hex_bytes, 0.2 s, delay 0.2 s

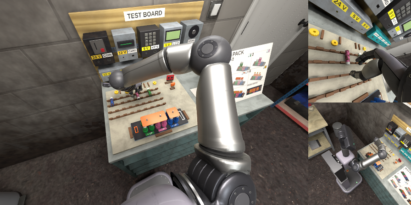R -100 447 407, 1 100 -1, 39 0 92, 29, tips 13 19 105, 20 60 105, 5 60 105, -8 34 55. Base. Head -25 52. Camera 1385, 0 79 61, 100 0 0

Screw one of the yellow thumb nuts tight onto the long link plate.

99289484F818805635A4C800800800800800800800800800800800800800800800800800
